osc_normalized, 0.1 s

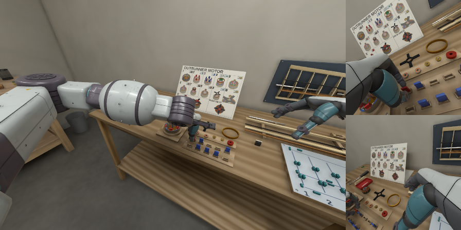R 773 -146 177, -18 65 -74, 97 26 -1, 119, tips 21 -14 152, 30 130 154, 6 130 155. L 700 175 31, 10 -1 -100, -98 -16 -10, 4, tips 21 -41 153, 24 -76 155, 9 -54 92. Base. Head 29 32. Camera 252 43 443, 74 40 -54, 48 -88 0

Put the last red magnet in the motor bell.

[0.000, 0.000, 0.000, 0.000, 0.000, 0.000, -1.00, 0.000, 0.000, 0.000, 0.000, 0.000, 0.000, 0.000, 0.000, 0.000, 0.001, 0.005, 0.000, -0.081, 0.003, 0.000, 0.93, 0.000, 0.000, 0.000, 0.000, 0.000, 0.000, 0.000, 0.000, 0.000, 0.000, 0.000, 0.000, 0.000, 0.000]
